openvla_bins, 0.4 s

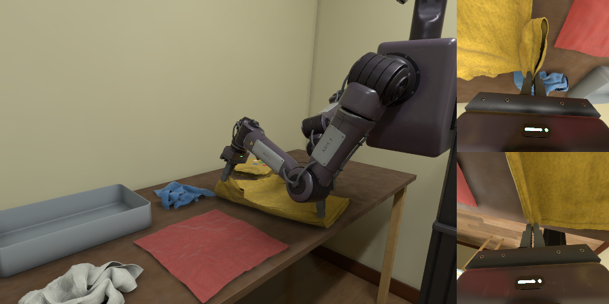R 296 198 951, 0 100 -8, 58 6 81, 4. L -12 97 1118, -39 87 29, -58 1 -81, 4. Base. Camera 1271, 2 -97 -25

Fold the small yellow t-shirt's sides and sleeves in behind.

138 121 138 112 125 139 15 150 113 154 117 126 135 15 128 128 128
